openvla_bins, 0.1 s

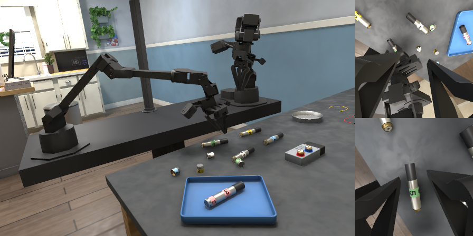R 159 42 878, 36 88 32, 31 21 -93, 40. L 201 -100 771, -12 98 17, -45 10 -89, 41. Camera 370, -10 -95 -29

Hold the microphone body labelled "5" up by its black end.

129 131 131 130 131 130 155 128 128 128 128 128 128 158
